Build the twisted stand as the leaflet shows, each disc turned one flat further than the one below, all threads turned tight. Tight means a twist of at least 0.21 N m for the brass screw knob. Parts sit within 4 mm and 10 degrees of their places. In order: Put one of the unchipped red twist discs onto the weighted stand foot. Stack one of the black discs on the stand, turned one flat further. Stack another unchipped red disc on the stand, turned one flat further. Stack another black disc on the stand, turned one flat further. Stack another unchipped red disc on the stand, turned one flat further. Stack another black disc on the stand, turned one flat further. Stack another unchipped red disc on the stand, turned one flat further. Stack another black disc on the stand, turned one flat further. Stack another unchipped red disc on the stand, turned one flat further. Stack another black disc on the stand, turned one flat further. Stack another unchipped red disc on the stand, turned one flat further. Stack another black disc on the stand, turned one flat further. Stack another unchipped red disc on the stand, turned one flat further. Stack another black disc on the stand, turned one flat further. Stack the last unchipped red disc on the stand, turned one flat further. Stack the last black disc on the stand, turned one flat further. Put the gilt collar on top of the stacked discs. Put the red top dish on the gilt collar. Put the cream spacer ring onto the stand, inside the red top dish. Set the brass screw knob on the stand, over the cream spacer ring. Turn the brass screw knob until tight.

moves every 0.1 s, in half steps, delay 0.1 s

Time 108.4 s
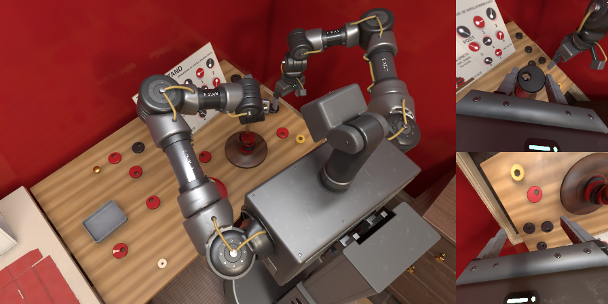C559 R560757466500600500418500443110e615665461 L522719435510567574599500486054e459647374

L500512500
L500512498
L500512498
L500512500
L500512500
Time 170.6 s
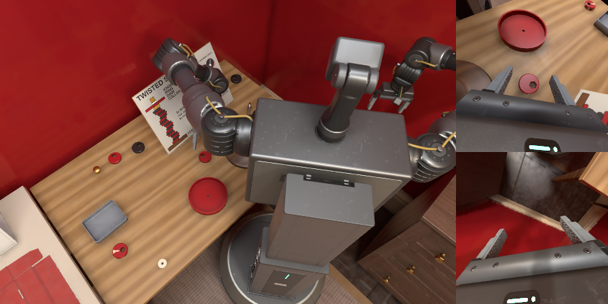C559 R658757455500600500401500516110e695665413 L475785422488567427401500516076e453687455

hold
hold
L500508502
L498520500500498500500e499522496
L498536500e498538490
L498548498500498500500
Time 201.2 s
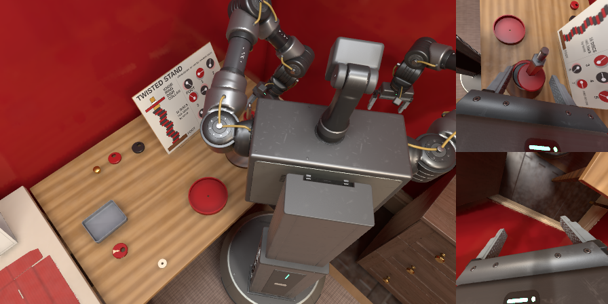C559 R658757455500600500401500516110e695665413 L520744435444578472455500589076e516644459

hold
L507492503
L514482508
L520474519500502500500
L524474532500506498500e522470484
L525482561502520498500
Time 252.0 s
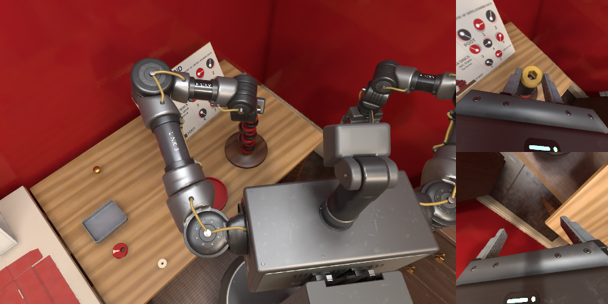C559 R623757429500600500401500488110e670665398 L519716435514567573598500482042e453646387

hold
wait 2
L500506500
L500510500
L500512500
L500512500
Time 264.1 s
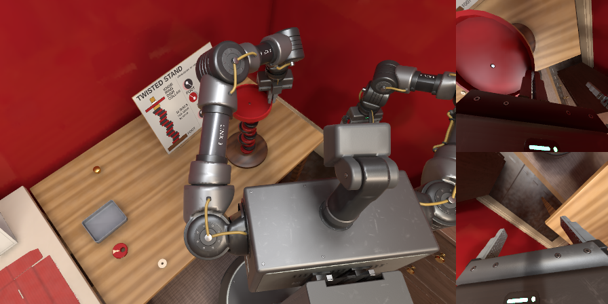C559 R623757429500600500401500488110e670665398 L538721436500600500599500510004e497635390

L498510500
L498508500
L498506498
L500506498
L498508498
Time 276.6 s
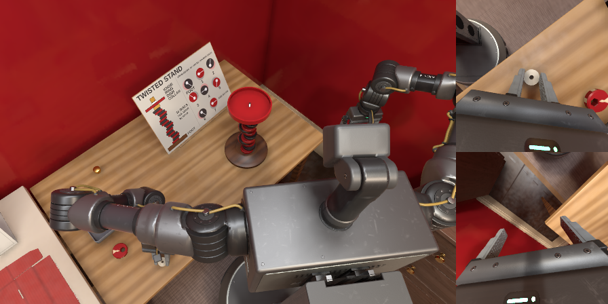C559 R623757429500600500401500488110e670665398 L441794314496591460401500511030e399692326

L524426579498522500500e521466586
L530428594498528500500e540448625
L534430604498534502500e552434639
L538432605498538502500e569426638
L540432603498540500500e576422623
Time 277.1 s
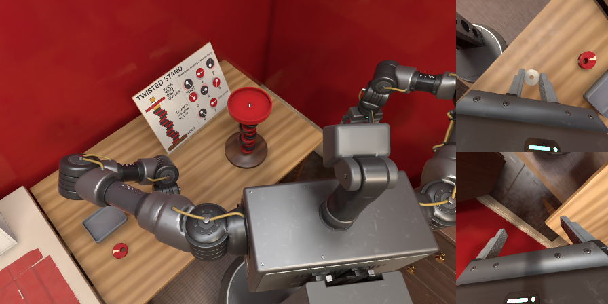C559 R623757429500600500401500488110e670665398 L447776336487592462406500533030e409679354

L542430600500544500500e586408611
L543426598500546500500e589404594
L545422594500550500500e599400578
L546418591500552500500e598398560
L547418585500556500500e599400546
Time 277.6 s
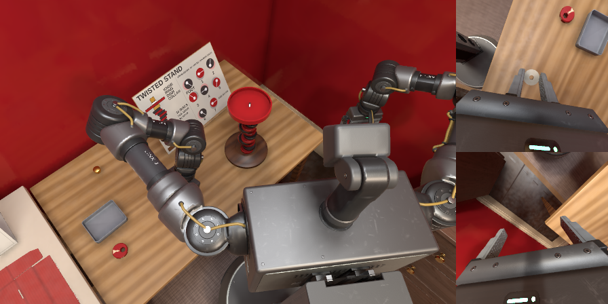C559 R623757429500600500401500488110e670665398 L458757361472591470427500568030e433654377

L548416581500558500500e598396530
L550414577500560500500e592400515
L552412576500562500500e584410502
L554414576500564500500e583406490
L556414576500566500500e580408480
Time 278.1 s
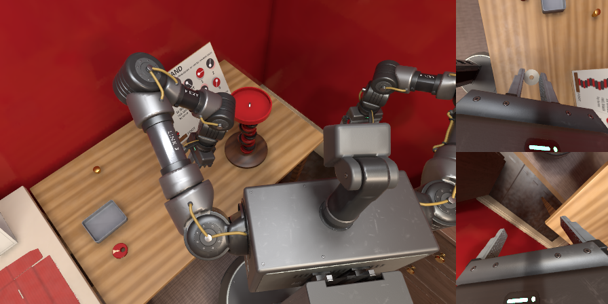C559 R623757429500600500401500488110e670665398 L471735382461591488472500596030e455629380

L560418575500566500500e567424476
L564422574502566500500e553442477
L567430580502568500500e547454480
L571438583502568500500e544464484
L575450584500568500500e543476491
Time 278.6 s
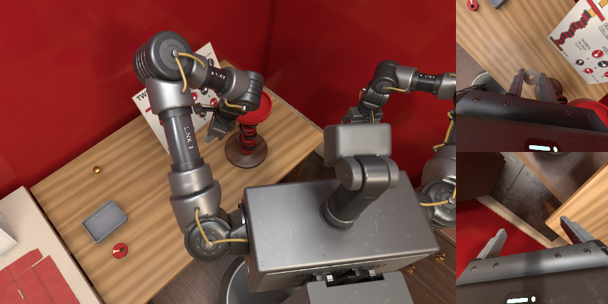C559 R623757429500600500401500488110e670665398 L487716402461591512531500595030e470614375

L580464588500566500500e542488499
L585480591500566500500
L587496591502564500500
L584512585502560500500e532532531
L576526576502552498500e528540534
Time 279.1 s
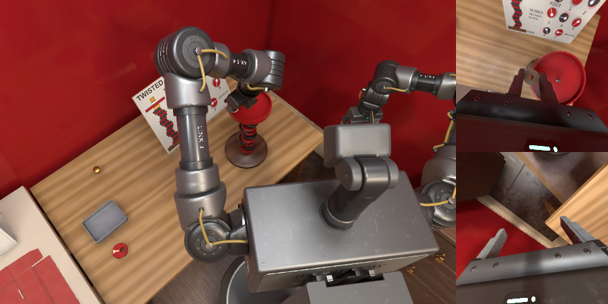C559 R623757429500600500401500488110e670665398 L508709425474591531578501563030e481616378

L559532557502540498500
L534534533502524500500
L515530514502512500500
L503524504
L498514500
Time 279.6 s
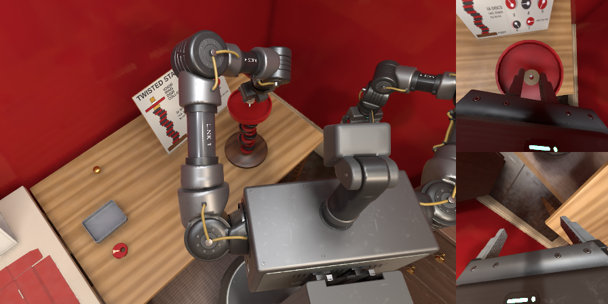C559 R623757429500600500401500488110e670665398 L519717435483591537591500541030e485622384

hold
hold
hold
hold
hold
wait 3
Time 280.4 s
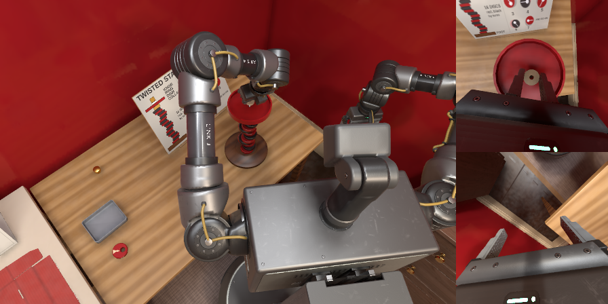C559 R623757429500600500401500488110e670665398 L519718435483591537591500541030e485623384

hold
L500502498
L498502498
L498502500
L498504500
L500508500
L500508500
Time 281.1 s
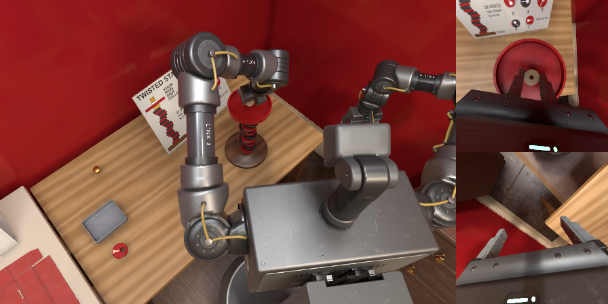C559 R623757429500600500401500488110e670665398 L518719435483591537591500541030e484624384

L500506500
L500504500
L500506498
L500510498
L500512500
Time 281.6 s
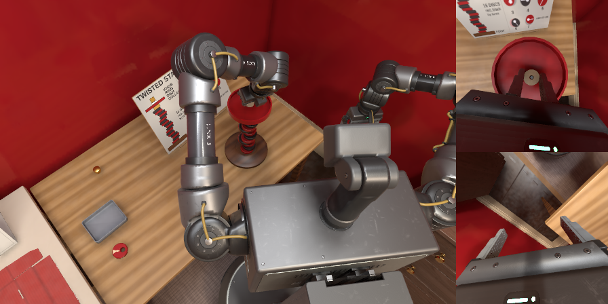C559 R623757429500600500401500488110e670665398 L519721435483591537591500541030e484625385

L500512500
L500510500
L500510500
hold
hold
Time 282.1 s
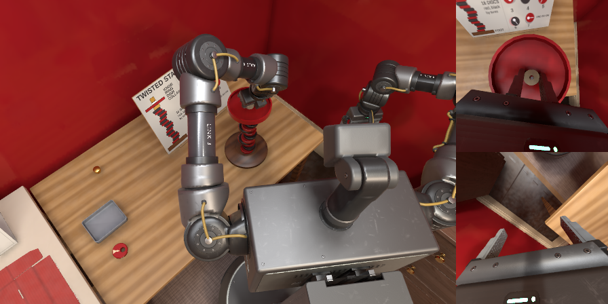C559 R623757429500600500401500488110e670665398 L519723435483591537591500541030e485627386

L498500498
hold
hold
L500500500500500500516
hold
hold
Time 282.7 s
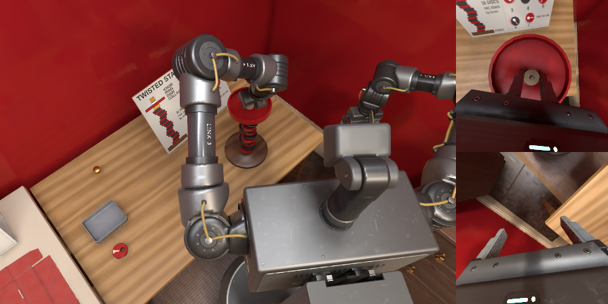C559 R623757429500600500401500488110e670665398 L519723435483591537591500541034e485627386

hold
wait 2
L500498498
L501490496
L501480492
L498470486
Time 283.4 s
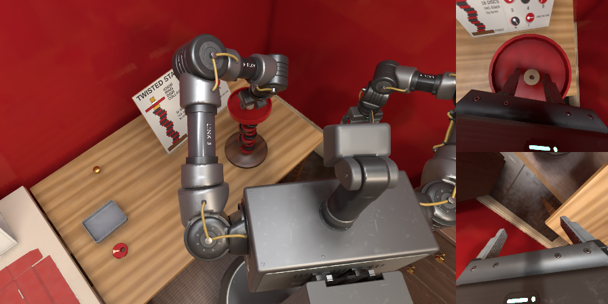C559 R623757429500600500401500488110e670665398 L519722435483591537591500541046e484625385

L487464482
L459462477500496500500
L428468472500490500500e442466469
L400474471500486500500
L383482471498482500504
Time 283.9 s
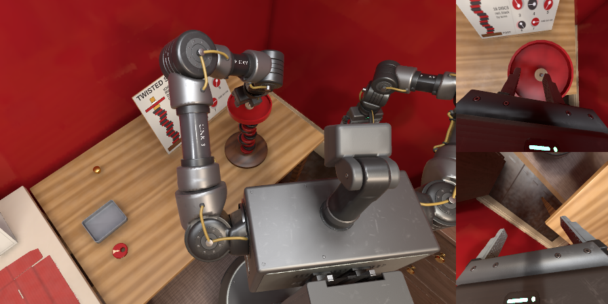C559 R623757429500600500401500488110e670665398 L509714429482591537589500545046e473618379

L378490472498482500500
L376498473500480500500e406496461
L376508473500480500500e410504463
L378516474500478500500e415514464
L378526476498478500500e406540472
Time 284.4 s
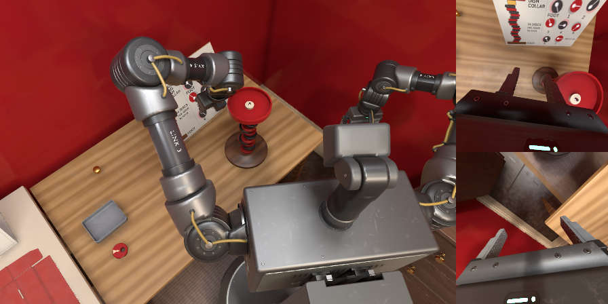C559 R623757429500600500401500488110e670665398 L477713422476591533580499560050e449618369

L381534478498478500500e406552474
L382544478500478500500e418550474
L385550479500478502500
L389554481500476502500
L391558482500476502500e432564473
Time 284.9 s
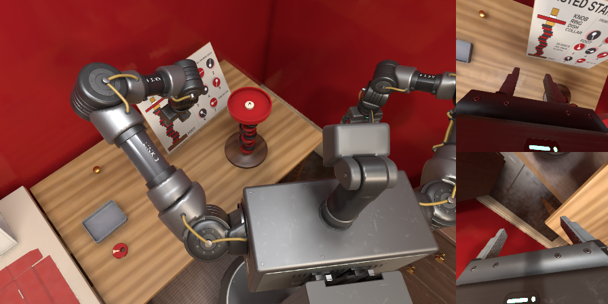C559 R623757429500600500401500488110e670665398 L447723416470591527567500574050e427631362

L392562484500478500500e434572471
L390564485500478500500
L392564486500478502500e446570467
L394564486500478502500e452570468
L394564488500480502500e456574467
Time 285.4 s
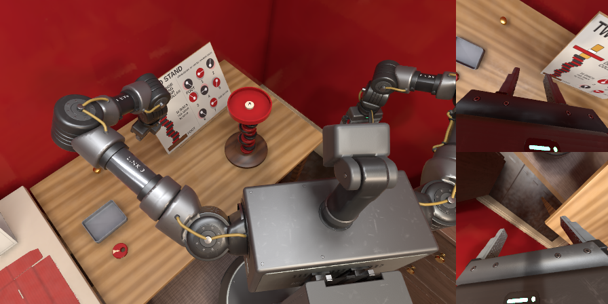C559 R623757429500600500401500488110e670665398 L419740412465592520551500586050e412649354

L393562492502480500500e462570468
L391566490502480500500e469570471
L393566492502482500500e475568474
L395564492500484502500e485560486
L395564494500484502500e493554495
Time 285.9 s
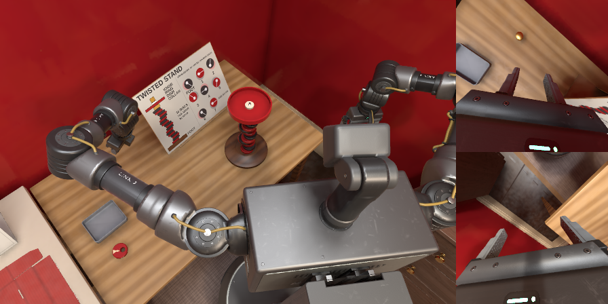C559 R623757429500600500401500488110e670665398 L391757409463592514535500594050e405666347

L400566495502486502500e496556501
L402570497502486500500
L412572497502488500500
L427570500502492502500
L456560502502494502500
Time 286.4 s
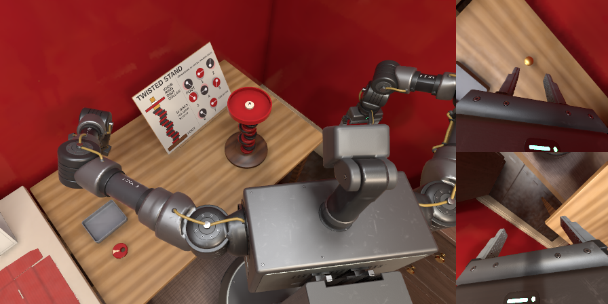C559 R623757429500600500401500488110e670665398 L366775407461592508523501597050e407681351

L480546503
L495530505
L498518502
hold
L502502502
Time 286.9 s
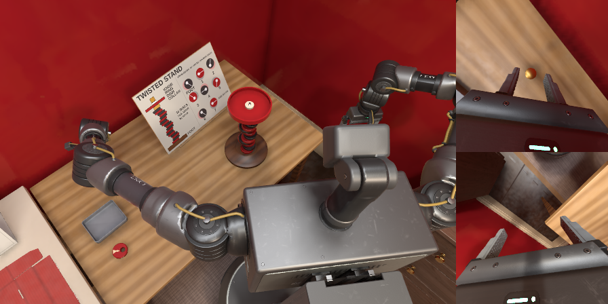C559 R623757429500600500401500488110e670665398 L361784407460591508521500598050e410687354

hold
hold
hold
hold
L500508500
L500518500
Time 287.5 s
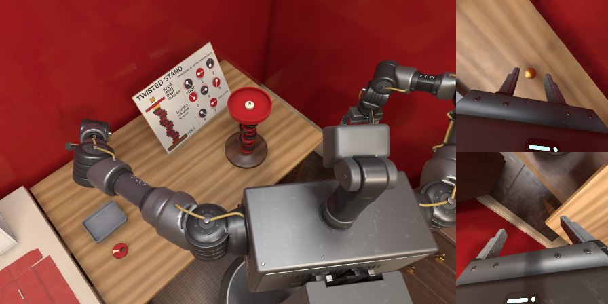C559 R623757429500600500401500488110e670665398 L362784407460591509521500598050e410687354

L502536500
L502548502
L500548500
L500542500
L500530500
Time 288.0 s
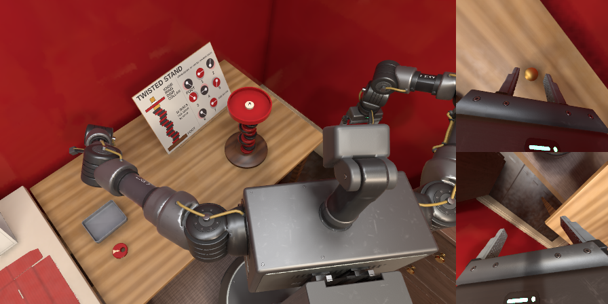C559 R623757429500600500401500488110e670665398 L362794407460591508521500598050e414696357

L500518502
hold
L500502500
hold
hold
L500500500500500500460
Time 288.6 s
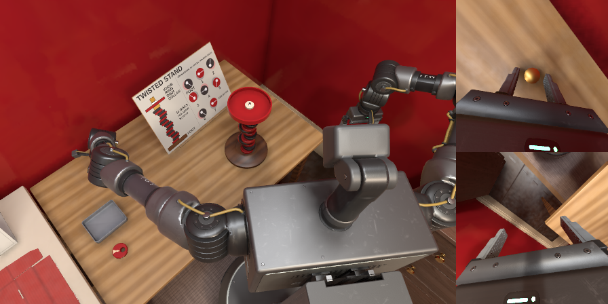C559 R623757429500600500401500488110e670665398 L362798407460591509521500598050e415698358

L500500500500500500460
L502500500500500500460
L502498500500500500464
hold
hold
L502494498
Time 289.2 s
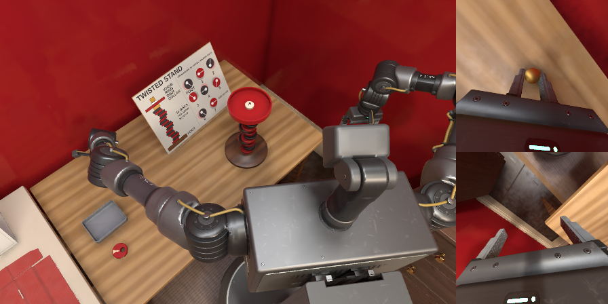C559 R623757429500600500401500488110e670665398 L362798407460591508521500598029e415698358

L506484497
L518464499
L533444500
L553430503
L575422509e482432487
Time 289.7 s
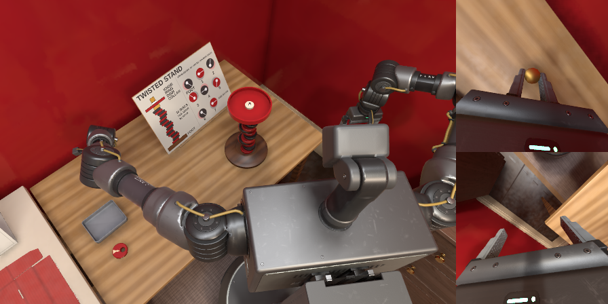C559 R623757429500600500401500488110e670665398 L367790407460591509521500598029e410688353

L592420517e492438499
L601424523
L604432525
L606430528
L606432526
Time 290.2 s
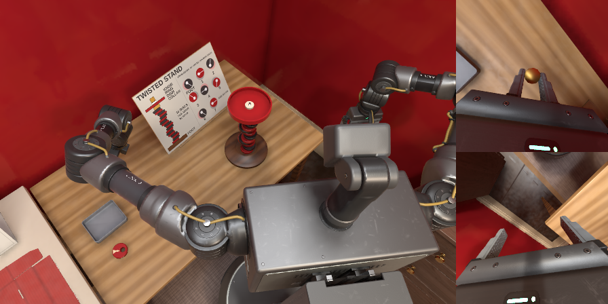C559 R623757429500600500401500488110e670665398 L390771412460591509521499598029e410675355

Re498500500 L606430526e532454545
L606430524e544442555
L606426524e555422558
L603424521e560414553
L598420518e565412548
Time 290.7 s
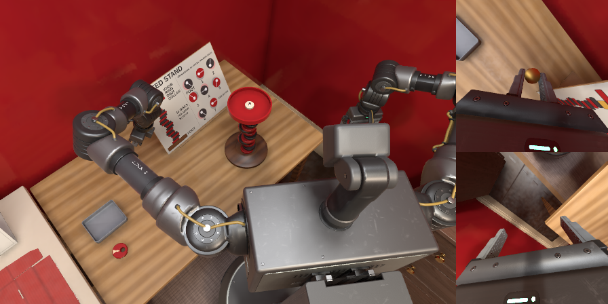C559 R623757429500600500401500488110e670665398 L417753419460591509521499598029e420659367

L598418514e570410541
L597414512e575408534
L597416512e580412529
L599416511e591408523
L601420511e593416519
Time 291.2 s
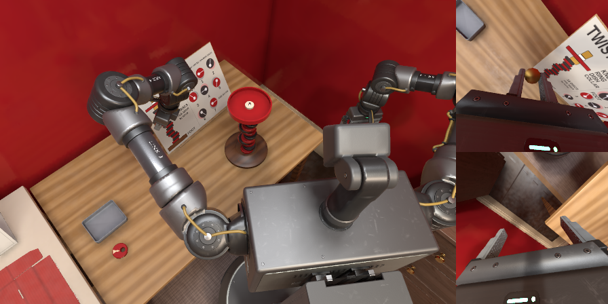C559 R623757429500600500401500488110e670665398 L441732422460591509521500598029e440636375

L605424510e598422514
L610434512e598436514
L612444513e596456514
L616454516e606462512
L619462518e612468511
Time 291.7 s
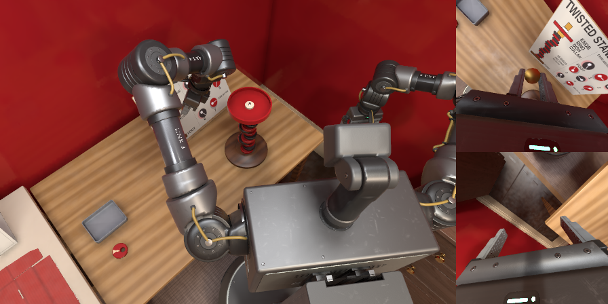C559 R623757429500600500401500488110e670665398 L469715426460591509521500598029e465622379

L623470517e614480513
L625478519e612494513
L625488519e621498506
L623496519e622508503
L613506519e609522506
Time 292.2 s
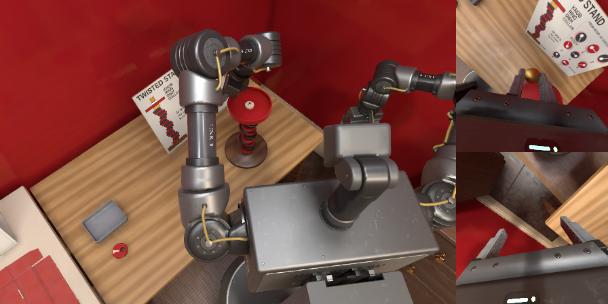C559 R623757429500600500401500488110e670665398 L500709431460591508521500598029e495620382

L596516516e588532507
L567526511e560532508
L536528506e532526509
L513526504e512518508
L502520502
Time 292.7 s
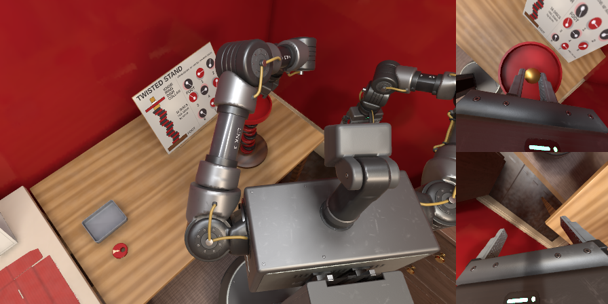C559 R623757429500600500401500488110e670665398 L519714434460591508521500598029e510627384

L500512500
L500504500
hold
hold
hold
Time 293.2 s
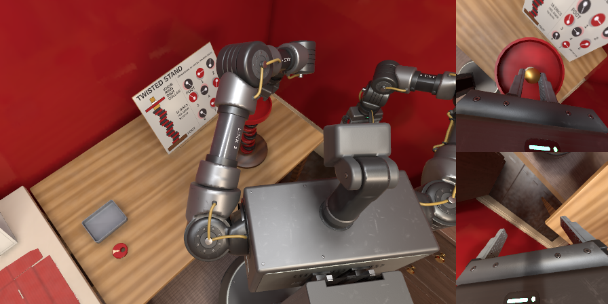C559 R623757429500600500401500488110e670665398 L519716434460591508521500598029e510628384

hold
L500498498
hold
L500500498
L500504498
L500508498
L500508500
L500506500
L500504500
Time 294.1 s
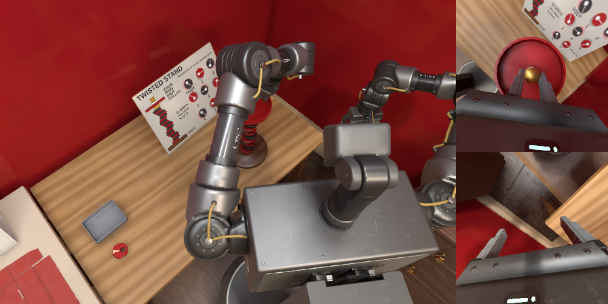C559 R623757429500600500401500488110e670665398 L519718434460591508521500598029e509629385

L500504498
L500504498
L500498500
L500498498
hold
hold
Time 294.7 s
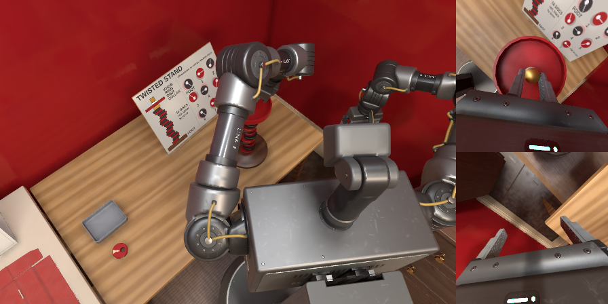C559 R623757429500600500401500488110e670665398 L519719434460591508521500598029e509629385

hold
hold
L500498498500512500500
L500498498500524500500
L500498498500534500500
L500498498500538500500
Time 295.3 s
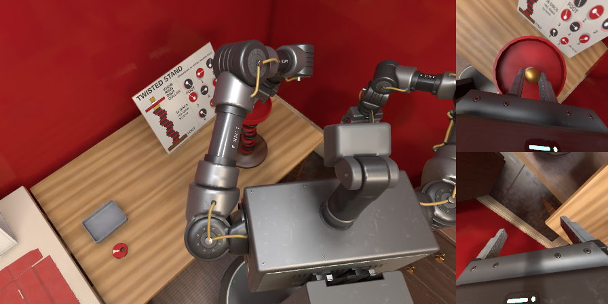C559 R623757429500600500401500488110e670665398 L519719434462591514534500594029e507627384

L500498498500538500500
L500500498500532500513e466494502
L500500498500518500500
hold
hold
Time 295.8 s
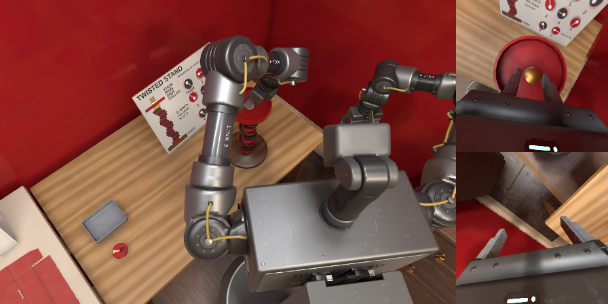C559 R623757429500600500401500488110e670665398 L519719434466591522554500584042e501625384

L500500500498500498500
L500502500491500485500
L498504500483500472500
L496506501475500464500
L498504500473500460500
